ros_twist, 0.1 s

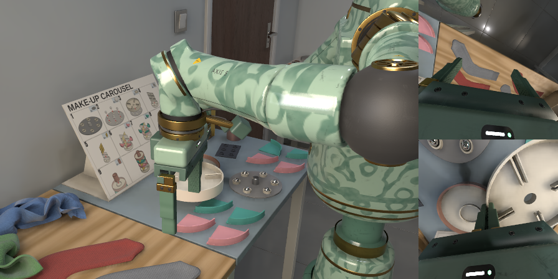R 473 -192 853, 1 0 -100, -8 100 0, 3. L 328 401 1082, -1 -1 -100, 0 100 -1, 110. Base. Camera 148 945 1440, 23 -89 -40, -96 -26 3

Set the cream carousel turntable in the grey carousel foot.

right_twist: {linear: {x: -0.157, y: -0.155, z: 0.004}, angular: {x: 0.02, y: 0.01, z: 1.26}}
right_gripper: {position: 0.000}
left_twist: {linear: {x: 0.000, y: 0.000, z: 0.000}, angular: {x: 0.00, y: 0.00, z: 0.00}}
left_gripper: {position: 0.110}
cmd_vel: {linear: {x: 0.000, y: 0.000}, angular: {z: 0.00}}
